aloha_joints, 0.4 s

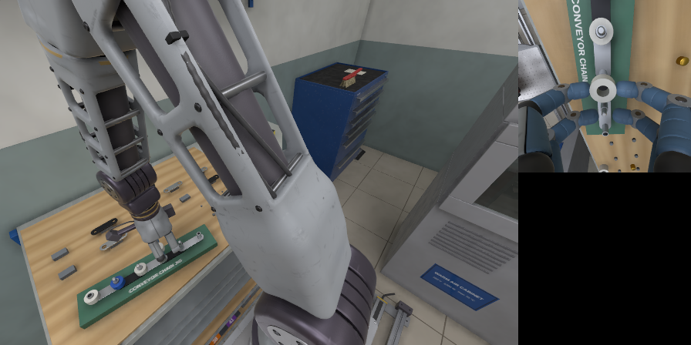R joints -10 25 134 -1 20 23, 636 68 82, 0 -1 -100, 98 -19 1, 25, tips 18 -22 131, 18 19 132, -18 17 130, -18 -15 130. Torso joints 464. Base. Camera 242 127 604, 51 -57 -65, -74 -67 0
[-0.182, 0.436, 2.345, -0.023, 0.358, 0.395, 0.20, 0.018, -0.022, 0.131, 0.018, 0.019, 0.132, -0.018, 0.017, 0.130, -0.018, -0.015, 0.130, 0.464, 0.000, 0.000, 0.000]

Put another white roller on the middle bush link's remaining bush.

[-0.186, 0.446, 2.345, -0.019, 0.346, 0.391, 0.08, 0.018, -0.019, 0.130, 0.018, 0.014, 0.130, -0.018, 0.016, 0.129, -0.018, -0.013, 0.129, 0.464, 0.000, 0.000, 0.000]
